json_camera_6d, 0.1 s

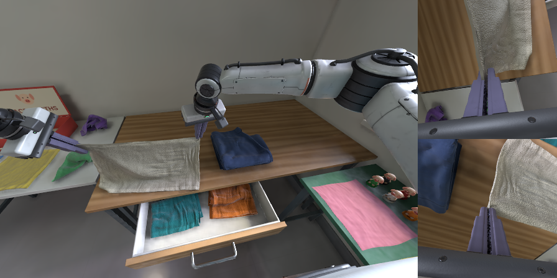R -41 -18 559, -17 47 87, -92 25 -31, 2. L -450 38 497, 11 38 92, 5 92 -39, 3. Base. Head -12 42. Camera 1370, 0 -74 -67
{"right": {"position": [-0.041, -0.018, 0.559], "rotation": [0.364, 0.848, -0.385, -0.916, 0.252, -0.312], "gripper": 0.002}, "left": {"position": [-0.450, 0.038, 0.497], "rotation": [0.993, -0.086, -0.081, 0.047, 0.919, -0.391], "gripper": 0.003}, "base": [0.000, 0.000, 0.000], "head": [-0.208, 0.732]}

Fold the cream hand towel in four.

{"right": {"position": [-0.045, -0.016, 0.589], "rotation": [0.361, 0.860, -0.360, -0.916, 0.254, -0.311], "gripper": 0.001}, "left": {"position": [-0.455, 0.040, 0.527], "rotation": [0.993, -0.083, -0.083, 0.047, 0.929, -0.367], "gripper": 0.000}, "base": [0.000, 0.000, 0.000], "head": [-0.206, 0.731]}
